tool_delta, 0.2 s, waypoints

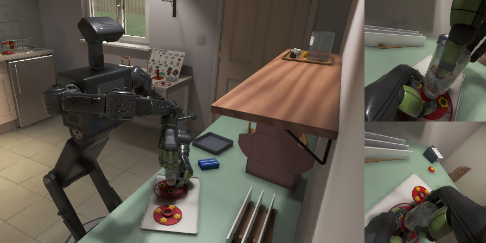R -14 603 980, 1 100 -1, 6 -1 -100, 50, tips 15 14 125, 21 79 126, 4 79 126, -13 73 122, -28 76 109. L -9 702 988, -54 60 -59, -72 2 69, 23, tips 20 -21 124, 18 -74 125, 6 -43 72, -10 -41 65, -21 -39 59. Base. Camera 741, 2 39 92, 100 -4 0

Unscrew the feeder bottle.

R500500501500500500482t503543485i499473493m501482495r500496500l501496500 L488503509498497497502t494501500i497497500m500500500r500500499l501500499 B500500500
